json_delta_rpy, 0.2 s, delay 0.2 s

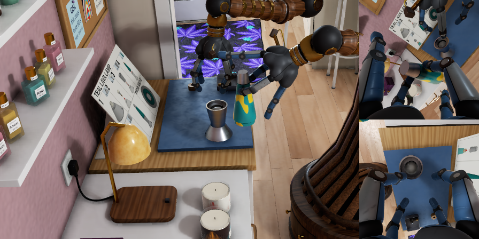R 638 59 193, 16 10 -98, 48 -88 -1, 94, tips 0 -57 178, 57 0 179, 0 57 179, -57 0 178. L 572 280 288, 73 -38 -57, -46 -89 0, 37, tips 0 26 178, 123 0 175, 0 -30 178, -123 0 175. Base. Camera 887 1554 993, -7 -85 -53, -98 14 -10

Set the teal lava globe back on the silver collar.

{"right": {"position": {"x": 0.4, "y": -33.2, "z": 1.5}, "rotation": {"roll": 1.3, "pitch": -5.9, "yaw": 4.9}}, "left": {"position": {"x": 13.3, "y": -35.2, "z": 0.7}, "grip": 0.11}}
